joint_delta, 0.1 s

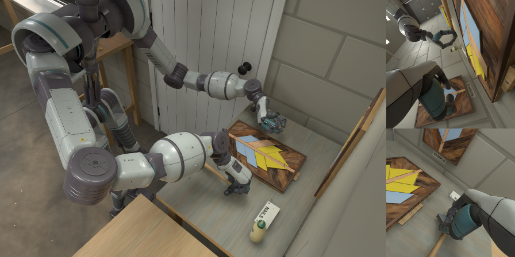R joints 90 39 -106 103 40 -64 89, 703 -107 912, -3 3 -100, 99 -12 -4, 13, tips 40 37 153, 33 73 154, 8 68 153. L joints 26 22 -5 90 97 -44 -148, 806 211 998, 98 -18 -13, 16 98 -15, 6, tips 24 -39 133, 26 -77 135, 9 -54 92. Torso joints 557. Base. Camera 787 -750 1897, -27 63 -73, 90 43 3

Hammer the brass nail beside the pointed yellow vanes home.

R488493496488493507503487t497529489i498485494m500492496 L499500500500501500499500t500500500i500500500m500500500 B500500500
